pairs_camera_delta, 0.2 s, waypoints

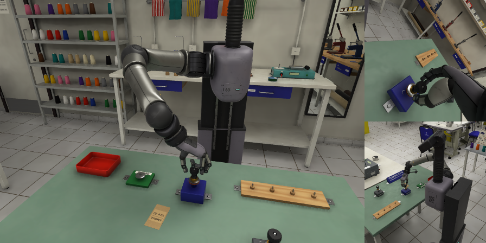R 35 142 658, -1 91 42, 100 3 -3, 34, tips 12 16 104, 20 63 106, 5 63 106, -9 34 55. Base. Camera 501, 0 -91 -42

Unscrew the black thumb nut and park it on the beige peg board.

position x=+1 y=-1 z=-1 rotation rx=-0.1 ry=+28.0 rz=+12.0 grip=-1 thumb thumb_x=+0 thumb_y=+0 thumb_z=+0 index index_x=+0 index_y=+0 index_z=+0 middle middle_x=+0 middle_y=+0 middle_z=+0 ring ring_x=+0 ring_y=+0 ring_z=+0 | base forward=+0 left=+0 turn_left=+0.0
